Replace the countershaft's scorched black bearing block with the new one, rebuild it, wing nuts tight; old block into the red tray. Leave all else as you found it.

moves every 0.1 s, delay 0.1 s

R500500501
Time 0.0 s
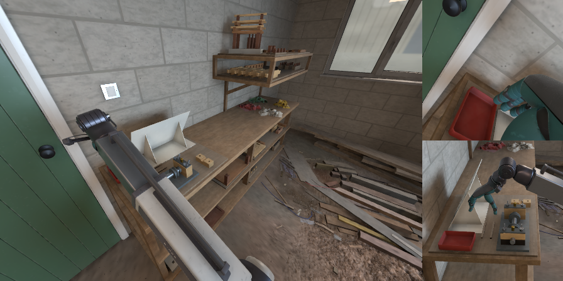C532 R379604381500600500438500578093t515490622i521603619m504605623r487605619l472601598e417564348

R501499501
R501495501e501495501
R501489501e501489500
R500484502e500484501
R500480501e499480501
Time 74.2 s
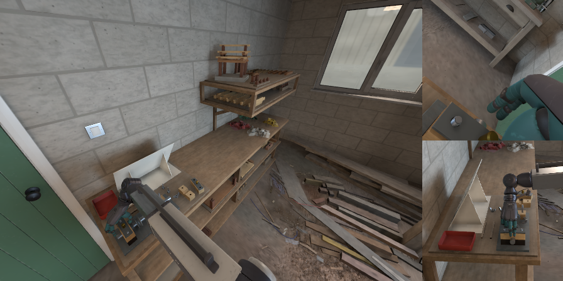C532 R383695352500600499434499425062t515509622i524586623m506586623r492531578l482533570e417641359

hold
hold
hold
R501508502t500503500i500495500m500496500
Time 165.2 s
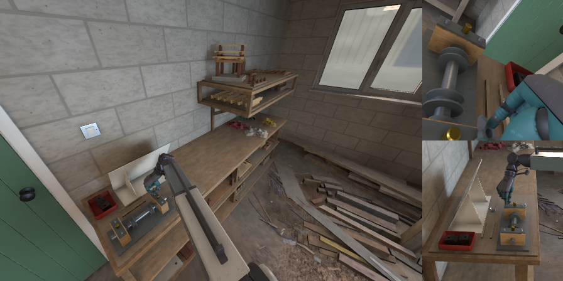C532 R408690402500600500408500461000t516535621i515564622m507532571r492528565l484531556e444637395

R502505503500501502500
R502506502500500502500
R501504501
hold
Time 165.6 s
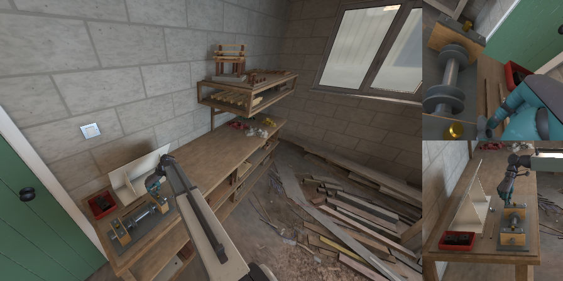C532 R408692403498600500408498461000t516535621i515564622m507532571r492528565l484531556e445639396

R500501501
hold
hold
R500501500t500507498i501492499
R501502500t500502499i500497499r500500499
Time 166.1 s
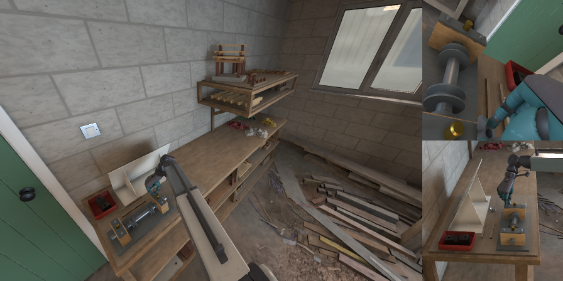C532 R408692403498600500408498461000t516535621i515564622m507532571r492528565l484531556e445640396

Rt500499500i500500499r500500501
Ri500501500r499500500
Rt500499500r500500499
Rt500499500i500501500r500500499
Rt500497500i500502500
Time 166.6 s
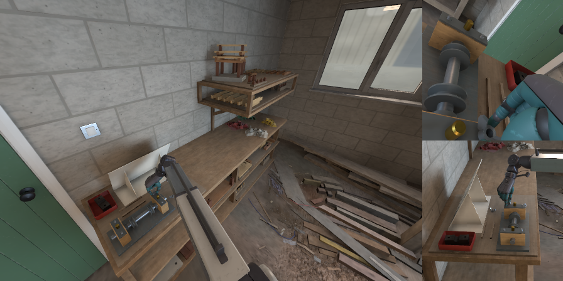C532 R408693403498600500408498461001t515533621i515566623m507532570r492528565l484531556e445640396

Rt500491500i500508500m500500503r500500503l500499503
Rt500486501i500513501m500501506r500500505l499500505
Rt500487501i500512501m499503512r499502508l499501510
Ri500506500r499502506l499501507
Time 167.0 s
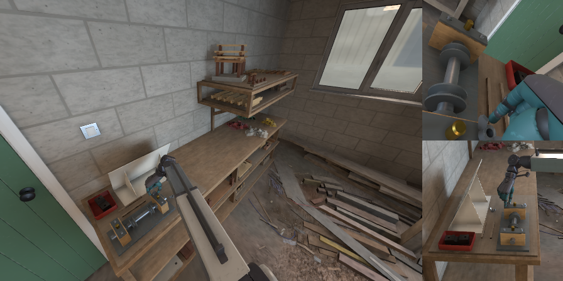C532 R408693403498600500408498461017t515523622i515577623m507532575r492528569l483531560e445640396

Rt500496500m499501504l500500504
R500499502i500499500m500501503r500501503l500501502
R501497510i500499500m500501503r500501503l500501502
R505494518500501499500r500501503l500501502
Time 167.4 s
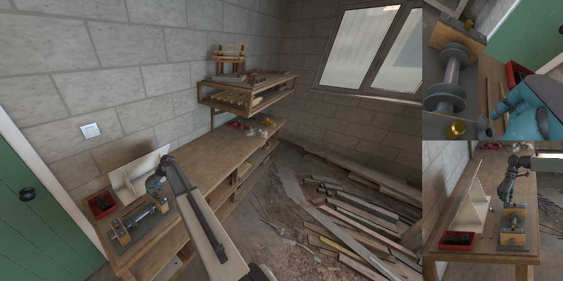C532 R408692403498600500408498461025t515517622i515580623m506534583r491530575l482532566e445640396

R514496522m500501503l500501504
R523498519m500501502
R528500505m500501502l500500503
R527500490i500496500
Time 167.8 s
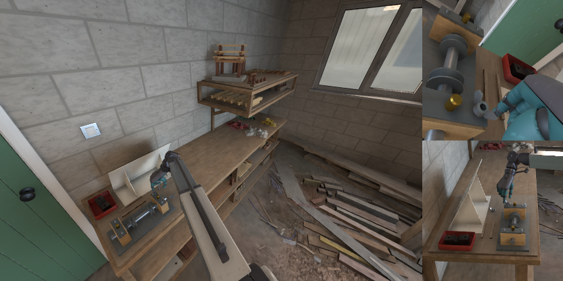C532 R415691411499600500407499462027t515517622i515583623m506536586r491531578l482532570e449638402

R515500476
R500500471i501494500
R482501477
R472501491
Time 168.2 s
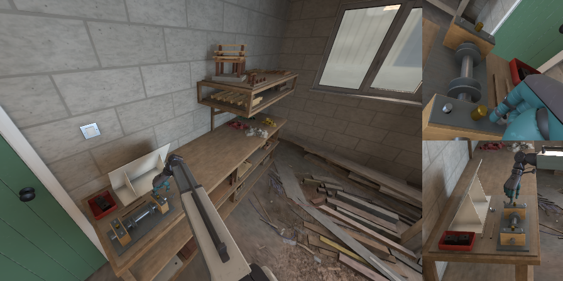C532 R419691401499600500407499463024t515517622i515575623m506536587r491531578l482532570e455638394

R472501510i500503500
R481500524i499506501
R498500529i499507501
R515501527500500500500i498505500
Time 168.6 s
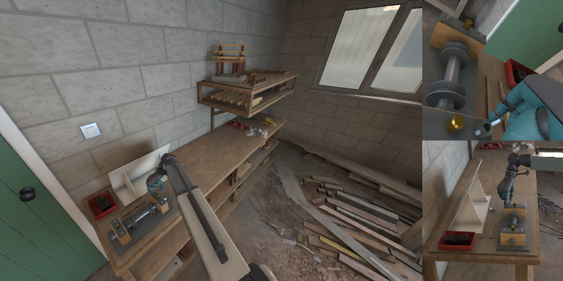C532 R410691406499600500408499462025t515517622i516578623m506536587r491531578l482532570e446639397

R527501513
R530500496
R520500479i500496500
R506501471i501495500
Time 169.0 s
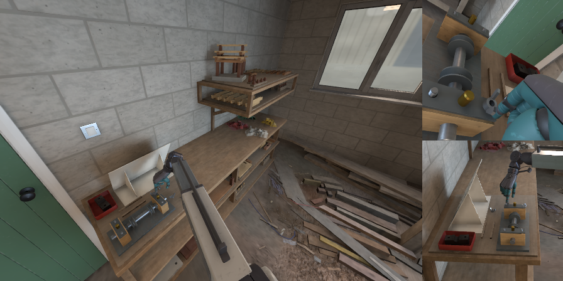C532 R419691408499600500407499462027t515517622i514583623m506536587r491531578l482532570e453639401

R488501475i501496500
R475500485i501500500
R471500503
R476500519i501505500
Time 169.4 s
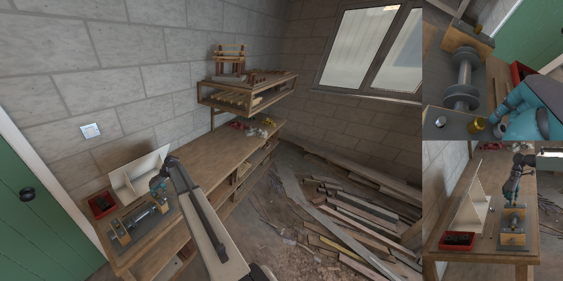C532 R414692400500600500407500462023t515517622i515573623m507536587r491531578l482532570e451639393

R492501528i500506500
R509501530i499507500
R524501518
R530500503
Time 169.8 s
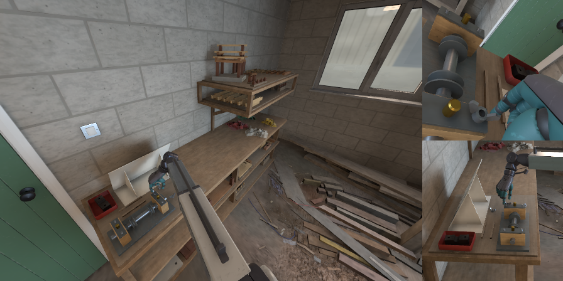C532 R413692410499600499408499462028t515517622i516583623m506536587r491531578l482532570e447639402

R525500485i499495500
R512500473i500493500
R494501472i501493500
R479501479i502497500
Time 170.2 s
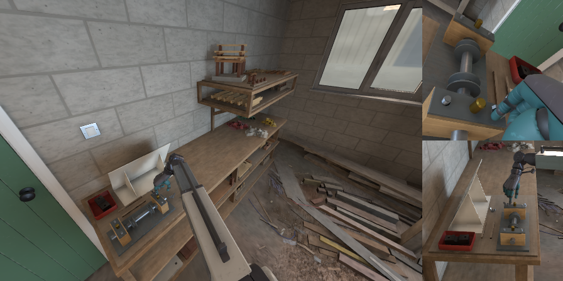C532 R420692403499600500407499462025t515516622i514578623m507536587r491531578l482532570e455639397

R471501496
R473500513
R486500526i500505501
R503500531i499506501
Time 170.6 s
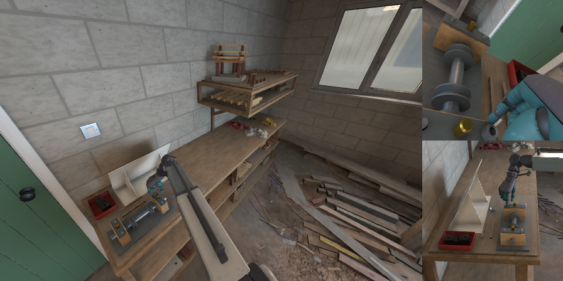C532 R410692403500600500408500462023t515517622i517574623m507536587r491531578l482532570e447639395

R520501523i498504500
R529501509
R527501490i499496500
R518501476i500495500
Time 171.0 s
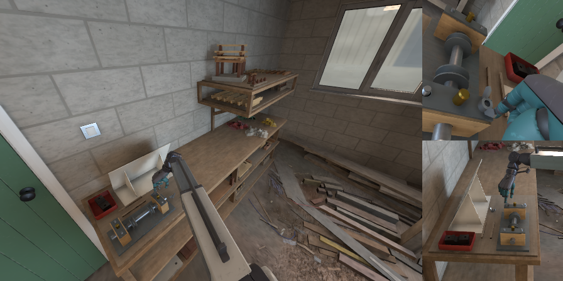C532 R418692410499600500407499462028t515517622i514583623m507536587r491531578l482532570e451639403

R500500471i501494500
R484500476
R473500491
R471501507
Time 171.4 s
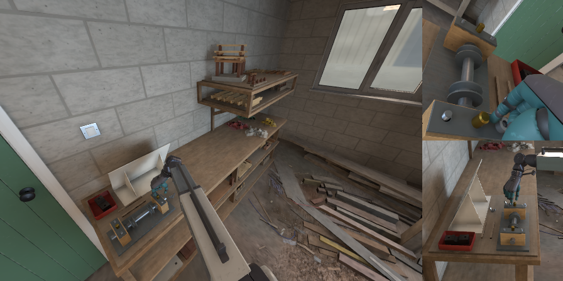C532 R416692400499600500407499462023t515517622i515574623m507536587r491531578l482532570e453639393

R482501521i500505500
R498500528i500506500
R510500526i499506500
R516500518
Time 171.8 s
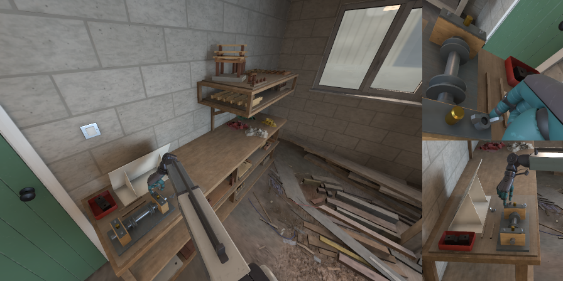C532 R411692408500600499408499462027t515517622i516581623m506536587r491531578l482532570e446640399

R520500505
R520500497i499495500
R514500495i500493501
Ri502490501
